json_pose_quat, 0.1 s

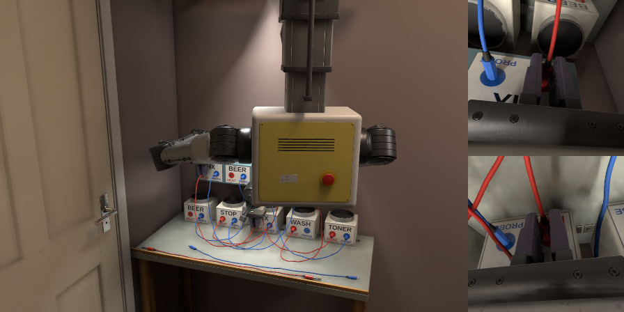R 515 145 54, 20 -7 -98, 30 95 -1, 13. L 626 394 263, 12 -3 -99, 30 95 0, 13. Base. Camera -1231 137 838, 96 6 -26, 6 -100 -1
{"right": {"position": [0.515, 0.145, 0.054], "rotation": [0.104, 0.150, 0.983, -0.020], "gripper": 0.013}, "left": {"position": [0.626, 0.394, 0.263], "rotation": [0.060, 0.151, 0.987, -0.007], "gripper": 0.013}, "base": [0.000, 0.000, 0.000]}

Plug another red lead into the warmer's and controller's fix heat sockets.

{"right": {"position": [0.516, 0.146, 0.055], "rotation": [0.106, 0.149, 0.983, -0.021], "gripper": 0.023}, "left": {"position": [0.626, 0.394, 0.264], "rotation": [0.064, 0.151, 0.986, -0.008], "gripper": 0.028}, "base": [0.001, 0.000, -0.003]}
